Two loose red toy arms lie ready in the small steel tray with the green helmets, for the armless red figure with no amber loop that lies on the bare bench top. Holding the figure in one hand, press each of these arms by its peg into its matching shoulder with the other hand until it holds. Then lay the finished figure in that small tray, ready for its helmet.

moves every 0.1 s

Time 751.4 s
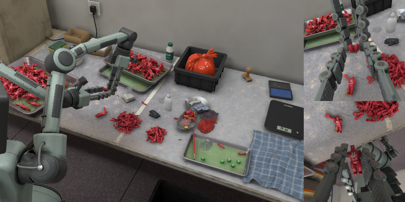C540 R459706519469589466544482412026e425643474 L451704511559537572577501436032e340644485

hold
hold
hold
hold
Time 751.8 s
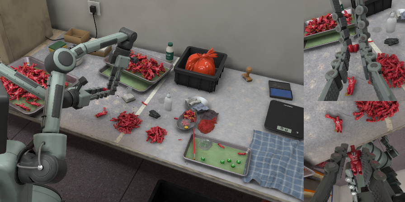C540 R459706519469589467544482412026e425643474 L451704511559537572577501436020e340644485

hold
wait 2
R501500500500500500511
hold
hold
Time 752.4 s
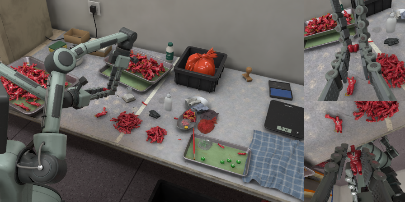C540 R459706519469589467544482412028e425643474 L451704511559537572577501436020e340644485

hold
hold
hold
R500497500
R502493502
